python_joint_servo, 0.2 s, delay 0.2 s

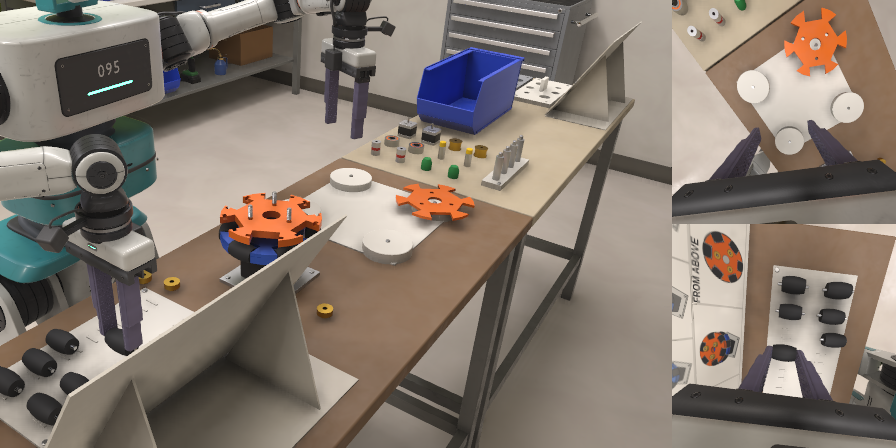R joints 90 60 -90 115 -90 90 -30, 411 -266 929, 0 0 -100, -100 10 0, 43. L joints 123 70 -106 105 -76 101 -82, 409 372 1053, 0 0 -100, 89 -46 0, 87. Torso joints 361. Base. Camera 1008 -764 1520, -41 78 -48, 87 49 6
right.servo_j([1.574, 1.049, -1.567, 2.006, -1.567, 1.573, -0.518])
right.gripper.move(0.043)
left.servo_j([2.139, 1.217, -1.851, 1.835, -1.320, 1.769, -1.430])
left.gripper.move(0.087)
torso.move(0.361)
base.move(0.000, 0.000, 0.000)

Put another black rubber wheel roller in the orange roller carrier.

right.servo_j([1.679, 0.785, -1.535, 1.904, -1.463, 1.652, -0.246])
right.gripper.move(0.034)
left.servo_j([2.185, 1.211, -1.901, 1.831, -1.306, 1.759, -1.436])
torso.move(0.358)
